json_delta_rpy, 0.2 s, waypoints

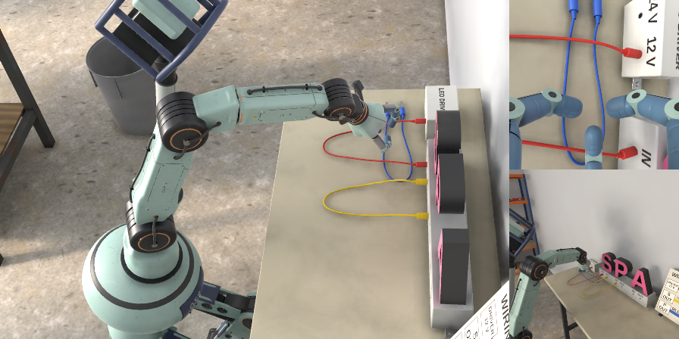R 504 362 937, 33 49 -81, 94 -22 25, 26, tips 0 -21 133, 18 11 133, -18 10 133. Base. Camera 813 -894 2227, -33 60 -73, 93 35 -14

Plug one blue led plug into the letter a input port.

{"arm": {"position": {"x": -6.1, "y": 16.2, "z": -0.9}, "rotation": {"roll": 4.1, "pitch": 10.7, "yaw": -11.1}, "thumb": {"thumb_x": 0.0, "thumb_y": -0.2, "thumb_z": -0.2}, "index": {"index_x": -0.1, "index_y": 0.0, "index_z": 0.1}, "middle": {"middle_x": 0.1, "middle_y": 0.7, "middle_z": 0.1}}}
